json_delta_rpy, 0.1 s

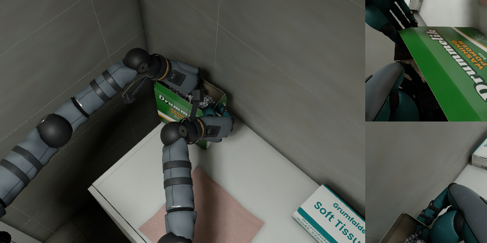R 688 59 216, 61 53 -59, 48 -84 -25, 5, tips 15 32 123, 21 51 126, 5 53 124, -13 50 122, -28 49 109. L 700 186 211, 60 30 -74, -22 95 20, 24, tips 16 -20 107, 16 -74 108, 6 -44 65, -10 -43 57, -22 -41 52. Camera 270 -255 1166, 30 33 -89, 71 -71 -3

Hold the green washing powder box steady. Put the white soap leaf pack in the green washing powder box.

{"right": {"grip": 0.00}, "left": {"position": {"x": 0.7, "y": 0.1, "z": -6.9}, "grip": 0.10}}
